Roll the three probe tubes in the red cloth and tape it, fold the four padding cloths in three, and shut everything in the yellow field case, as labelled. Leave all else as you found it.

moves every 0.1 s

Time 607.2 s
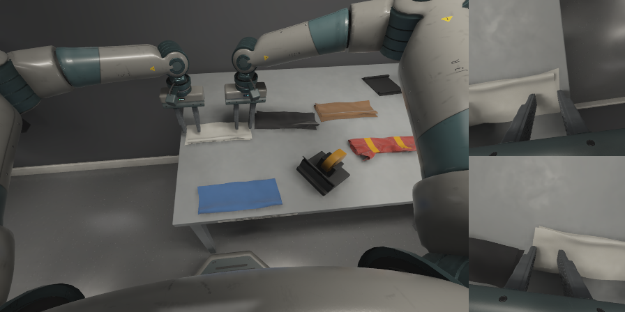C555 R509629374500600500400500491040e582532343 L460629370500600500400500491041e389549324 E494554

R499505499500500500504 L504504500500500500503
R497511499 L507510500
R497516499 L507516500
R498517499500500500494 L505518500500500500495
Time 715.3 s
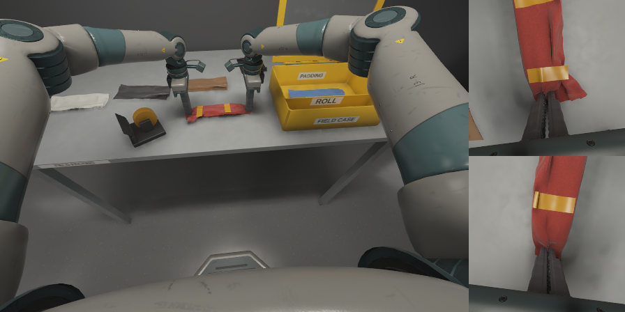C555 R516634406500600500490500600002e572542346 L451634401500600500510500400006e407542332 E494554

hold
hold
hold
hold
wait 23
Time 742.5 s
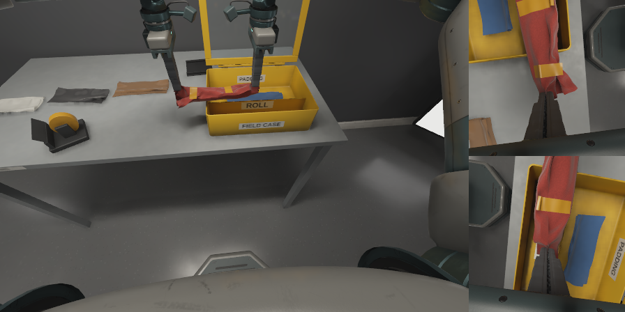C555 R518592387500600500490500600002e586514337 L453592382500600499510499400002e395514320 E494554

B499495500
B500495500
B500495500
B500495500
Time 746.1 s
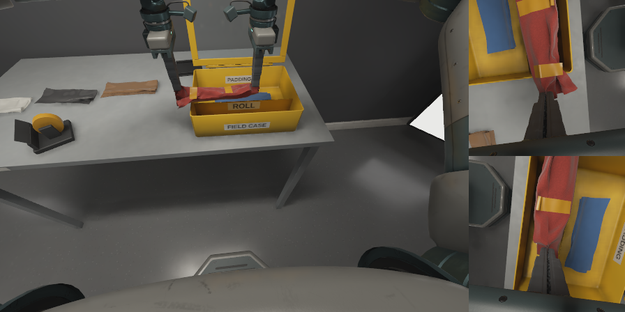C555 R518592387500600500490500600002e586514337 L453592382500600499510499400002e395514320 E494554

B500496500
B500496500
B500495500
B500495500
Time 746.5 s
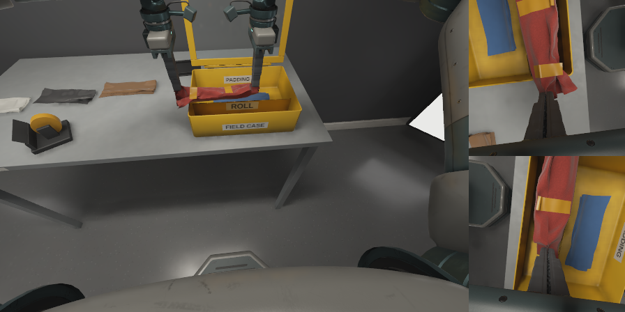C555 R518592387500600500490500600002e586514337 L453592382500600499510499400002e395514320 E494554

B500495500
B500495500
B500494500
B500494500
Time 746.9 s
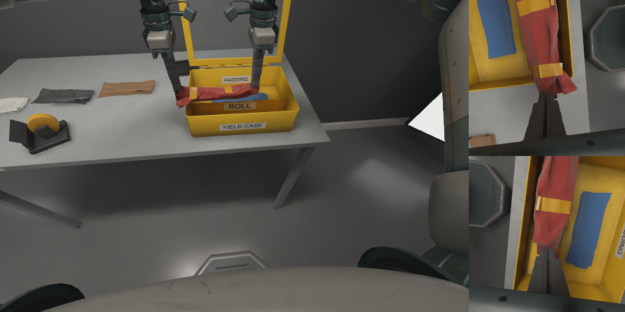C555 R518592387500600500490500600002e586514337 L453592382500600499510499400002e395514320 E494554

B500494500
B500495500
B500495500
B500494500
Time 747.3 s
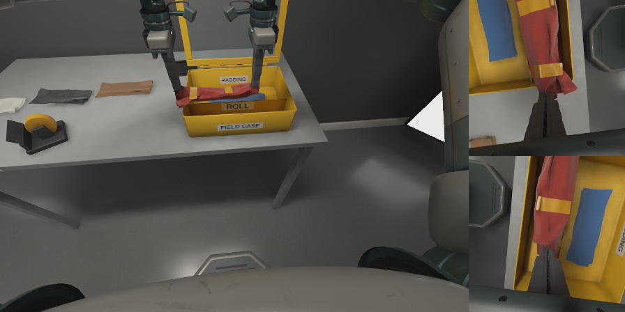C555 R518592387500600500490500600002e586514337 L453592382500600499510499400002e395514320 E494554

B499494500
B499494500
B500495500
B500495500
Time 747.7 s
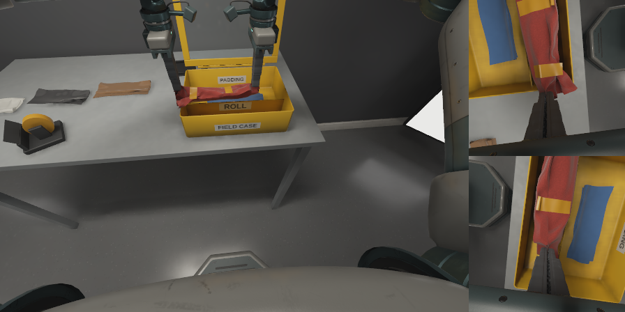C555 R517592387500600500490500600002e586514337 L453591382500600500510500400002e395514320 E494554

B500495500
B500495500
B500496500
B500496500
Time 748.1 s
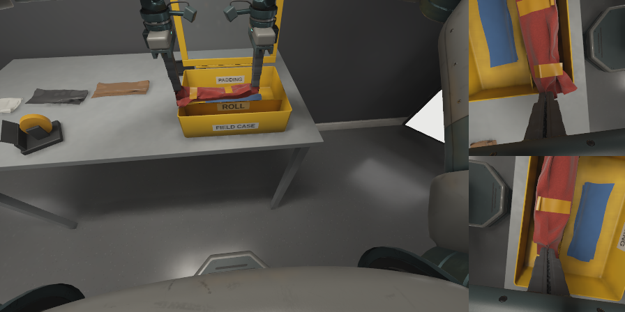C555 R518592387500600500490500600002e586514337 L453592382500600499510499400002e395514320 E494554

B500496500
B500497500
B500498500
B500498500
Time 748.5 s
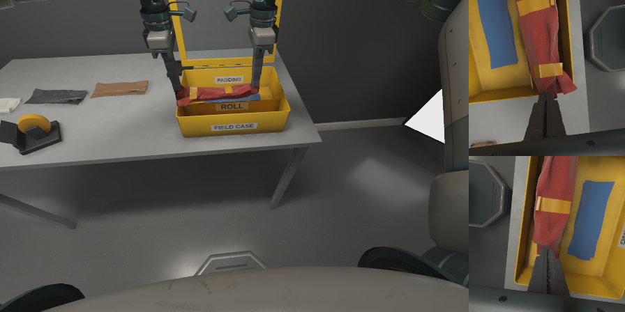C555 R518592387500600500490500600002e586514337 L453592382500600499510499400002e395514320 E494554

B500498500
B500498500
hold
hold
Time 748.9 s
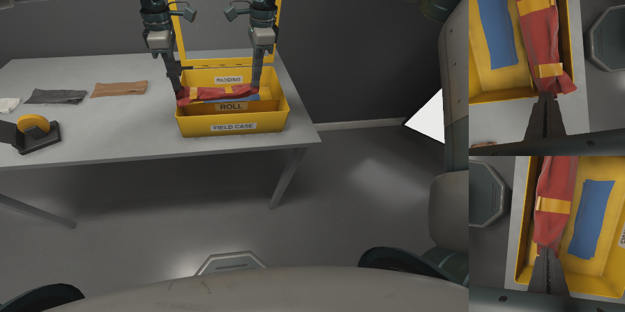C555 R518592387500600500490500600002e586514337 L453592382500600499510499400002e395514320 E494554

hold
hold
B500499500
B500498500
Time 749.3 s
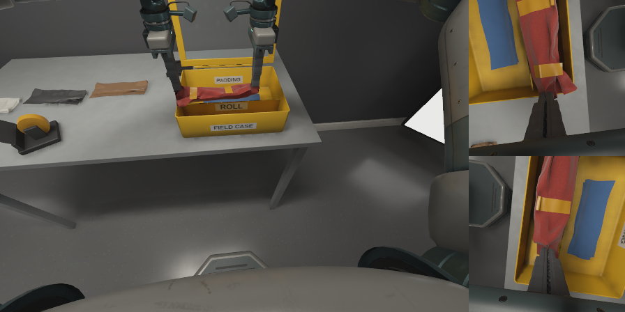C555 R518592387500600500490500600002e586514337 L453592382500600499510499400002e395514320 E494554

B500498500
B500497500
B500497500
B500496500
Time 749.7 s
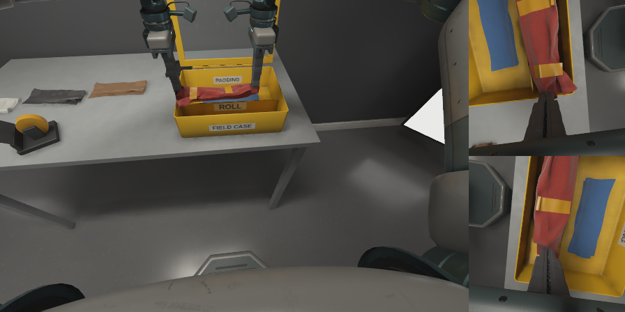C555 R518592387500600500490500600002e586514337 L453592382500600499510499400002e395514320 E494554

B500496500
B500496500
B500496500
B500495500
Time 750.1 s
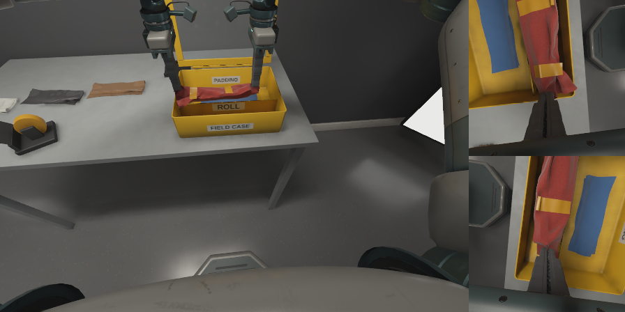C555 R518592387500600500490500600002e586514337 L453592382500600499510499400002e395514320 E494554

B500495500
B500495500
B500494500
B500494500
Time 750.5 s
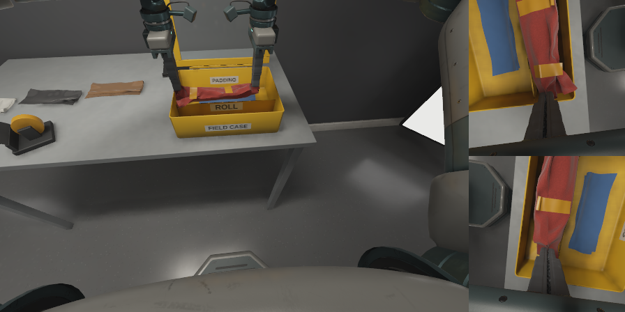C555 R518592387500600500490500600002e586514337 L453592382500600499510499400002e395514320 E494554

B500494500
B500495500
B500494500
B500495500
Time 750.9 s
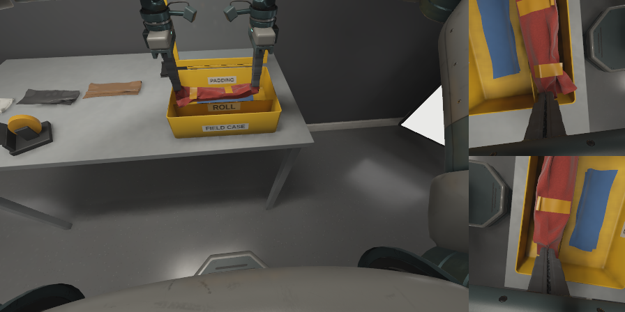C555 R518592387500600500490500600002e586514337 L453592382500600499510499400002e395514320 E494554

B500494500
B500495500
B500495500
B500496500
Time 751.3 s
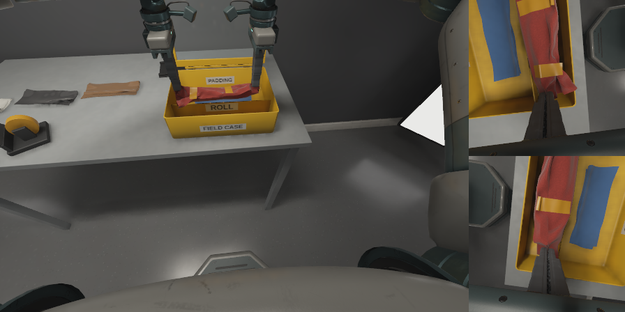C555 R518592387500600500490500600002e586514337 L453592382500600499510499400002e395514320 E494554

B500495500
B500496500
B500496500
B500497500
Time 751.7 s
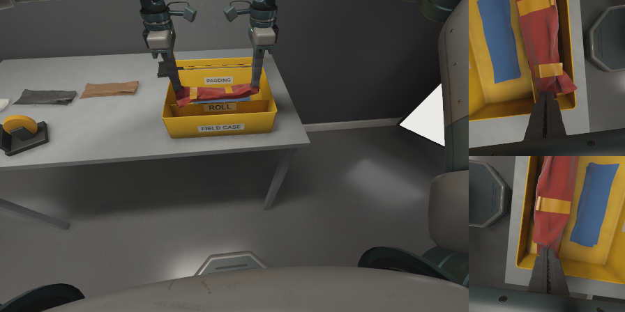C555 R518592387500600500490500600002e586514337 L453592382500600499510499400002e395514320 E494554

B500497500
hold
B500498500
hold
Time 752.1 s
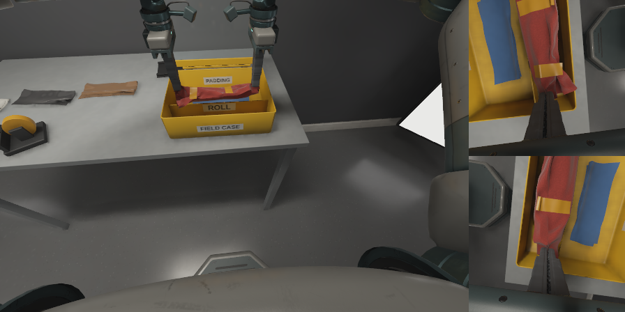C555 R518592387500600500490500600002e586514337 L453592382500600499510499400002e395514320 E494554

hold
hold
hold
hold
R500501499 L500501500
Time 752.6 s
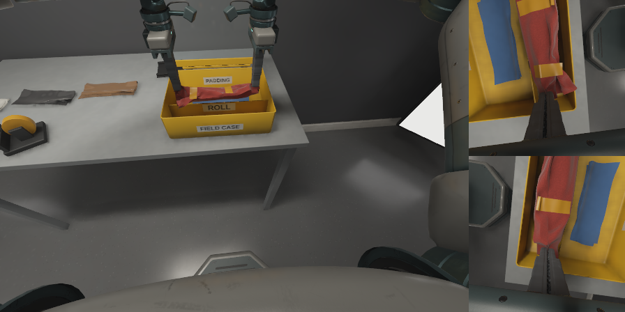C555 R518592387500600500490500600002e586514337 L453592382500600499510499400002e395514320 E494554

R501504500 L500504501
R501509502 L501509503
R501515503 L501514504
R501520502 L501520504
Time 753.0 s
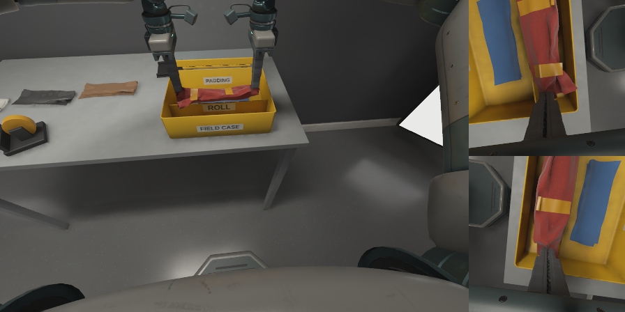C555 R518594388500600500490500600002e586516338 L453594383500600499510499400002e396515321 E494554

R501525500 L500524502501500500500
R501527498 L500527499
R501527497 L500527497
R501526492 L500526492
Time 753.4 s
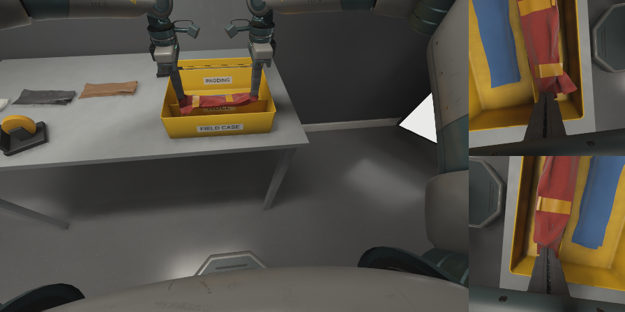C555 R518602388500600500490500600002e586520339 L453602384500600500510500400002e396519322 E494554

R502525488 L501525488
R501525487 L501525487
R501525488 L501525488
R500526492 L501527491
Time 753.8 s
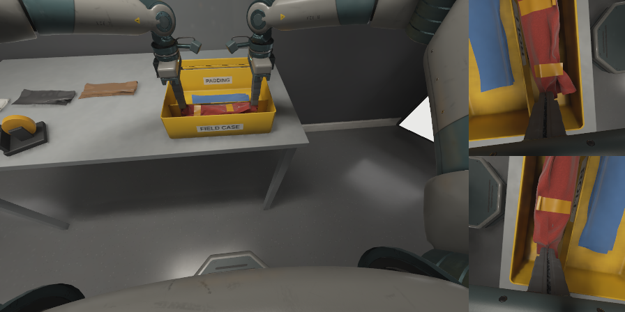C555 R518611385500600500490500600002e588524340 L453610381500600500510500400002e394523322 E494554

R500527495e496513504 L501527495e503514506
R501528497 L500528497e504514506
R501528498 L500528498
R501528498 L500528498
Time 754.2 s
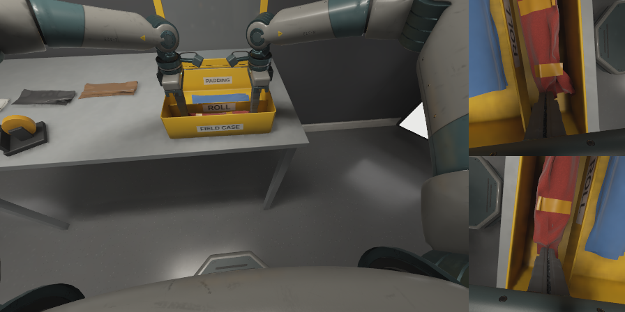C555 R518620384500600500490500600002e588527341 L453619380500600500510500400002e394527323 E494554

R500527499 L500528498
R500526499 L500526499
R500523499 L500523499
R500517499 L500517499
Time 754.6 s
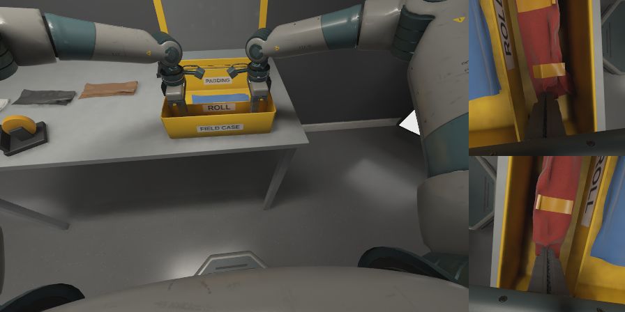C555 R518628384500600500490500600002e587532342 L453628380500600500510500400002e394532325 E494554

R500512498 L500512499
R500506499 L500507499
hold
hold
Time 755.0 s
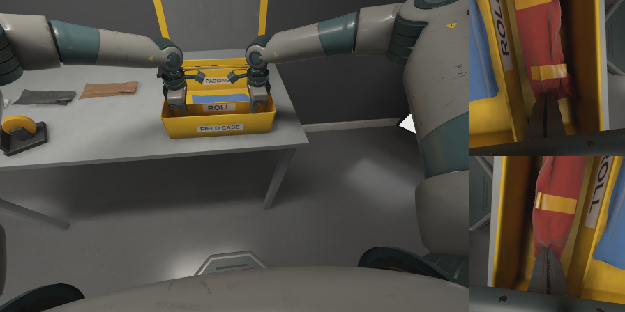C555 R518631384500600500490500600002e587534342 L453631380500600500510500400002e394533325 E494554

L500503498
hold
hold
hold
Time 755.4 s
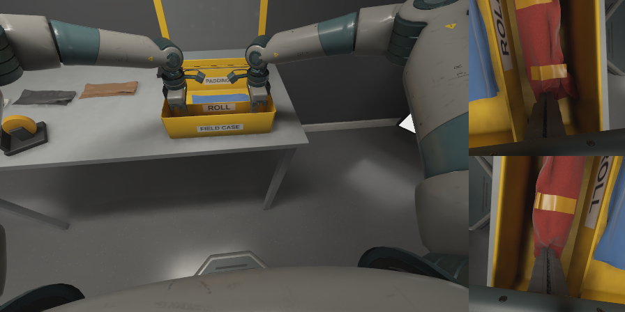C555 R518631384500600500490500600002e587534342 L453631380500600501510500400002e394533325 E494554

R500498499500500500510 L500501498499500501510
R500497499500500500516 L500500498499500501516
R500496499
R500496499500500500509 L500497499500500500509
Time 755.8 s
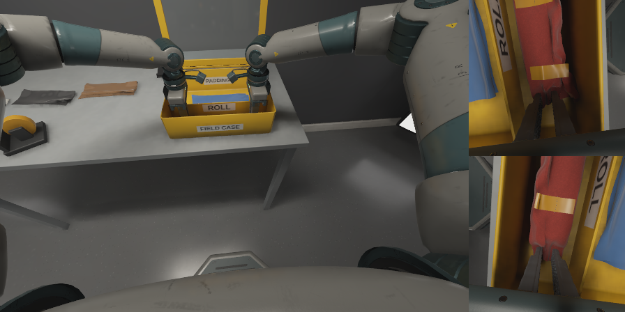C555 R518631384500600500490500600018e587534342 L453631380500600500510500400018e395533325 E494554

hold
R500496499 L500495499
R500493499 L500493499
R500487499501500500503 L500487499500500500503
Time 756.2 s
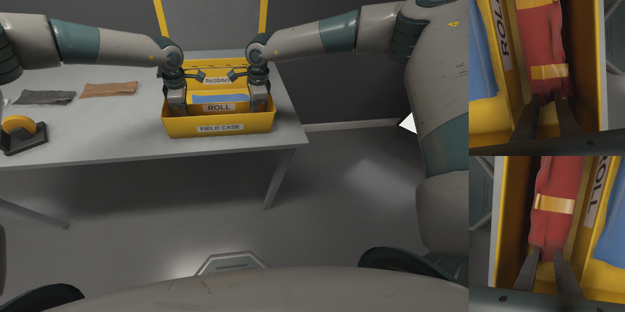C555 R518630384500600500490500600027e587534342 L453630380500600500510500400027e395533325 E494554

R500476499 L500476499
R500464499 L500465499
R500453499 L500454499
R500446500500500500504 L500447500500500500504e502474494
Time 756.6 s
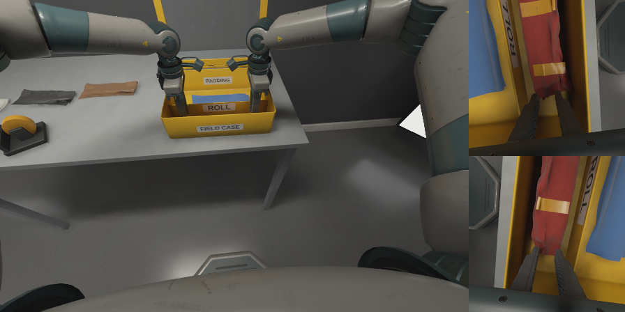C555 R518621384500600501490499600030e588529341 L453621380500600500510500400030e394528324 E494554

R499444503e495473494 L501444502e504471494
R497445506499501500505 L502445506500500500505
R494449512 L504449510
R490455516 L507454514
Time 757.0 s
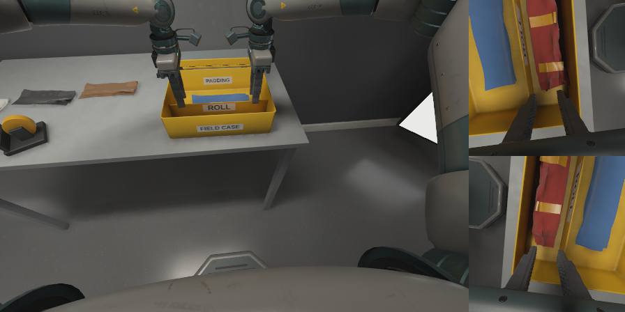C555 R518604386500600500491500600039e587520339 L454604382500600500510500400039e395519322 E494554

R490465517 L507464515
R492476514 L506475512
R495486508 L504485507
hold
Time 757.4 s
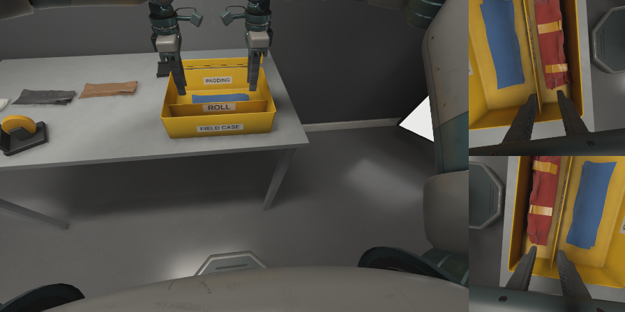C555 R515595391500600499491501600039e582517339 L456595386500600500510500400039e399516322 E494554

R499496500
hold
hold
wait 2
B501504500
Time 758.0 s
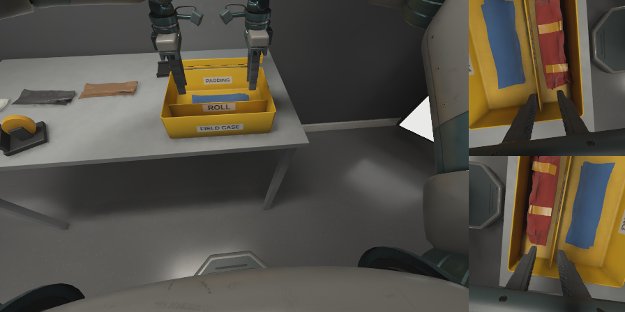C555 R515594391500600500491500600039e582517339 L456595386500600500510500400039e399516323 E494554

B504510500
B507518500
B510526500
B512534500
